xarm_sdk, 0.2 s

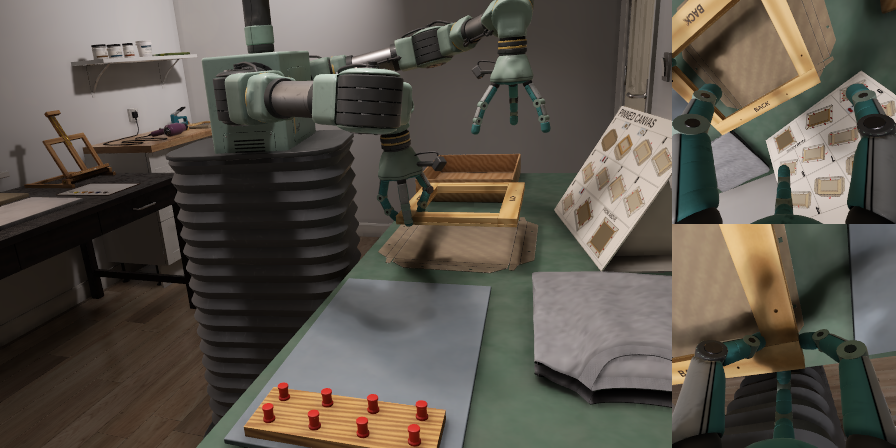R 354 -154 107, 10 8 -99, -82 -56 -13, 38, tips 0 -28 146, 23 12 144, -23 13 144. L 579 8 263, 0 0 -100, 18 98 0, 142, tips 0 82 147, 71 -41 147, -71 -41 147. Base. Camera 440 -1264 441, -20 93 -29, 98 19 -8
right.set_servo_cartesian([354.3, -153.8, 106.6, -172.7, 0.6, -55.2])
right.set_gripper_position(226)
right.move_thumb(0.0, -28.3, 145.6)
right.move_index(23.1, 12.2, 143.7)
right.move_middle(-22.7, 12.9, 144.1)
left.set_servo_cartesian([578.6, 8.3, 263.0, 179.8, -0.1, 169.8])
left.set_gripper_position(850)
left.move_thumb(0.0, 82.0, 146.6)
left.move_index(71.1, -41.0, 146.5)
left.move_middle(-71.1, -41.0, 146.5)
base.move(0.0, 0.0, 0.0)

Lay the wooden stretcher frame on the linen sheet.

right.set_servo_cartesian([345.9, -105.3, 71.1, -171.6, 0.9, -55.3])
right.set_gripper_position(138)
right.move_thumb(0.0, 7.3, 124.1)
right.move_index(-11.9, -13.7, 117.6)
right.move_middle(11.3, -9.1, 120.1)
left.set_servo_cartesian([578.3, 8.1, 263.6, 179.8, -0.1, 169.8])
base.move(0.0, -0.1, 0.0)
